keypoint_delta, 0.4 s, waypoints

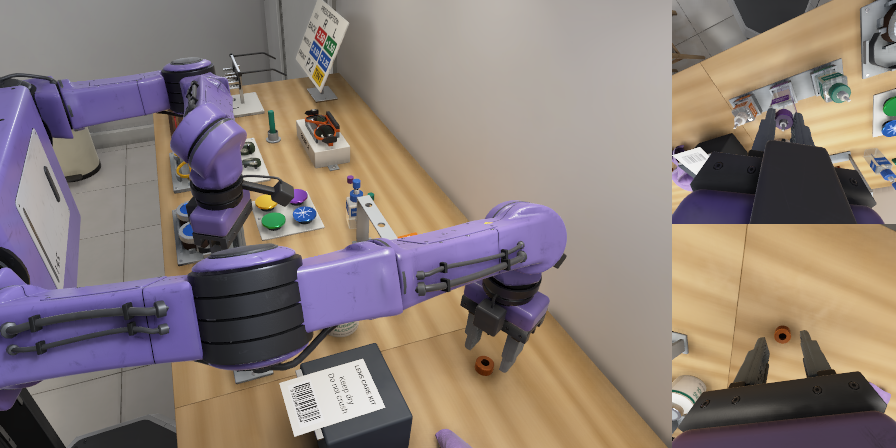R 211 579 452, 0 100 1, 72 0 -70, 45. L -163 509 557, 0 100 -1, 23 1 97, 25. Base. Camera 626, -1 61 79, 100 1 0

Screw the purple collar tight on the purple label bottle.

R500500500 L500503500510500464492501540 B500500500
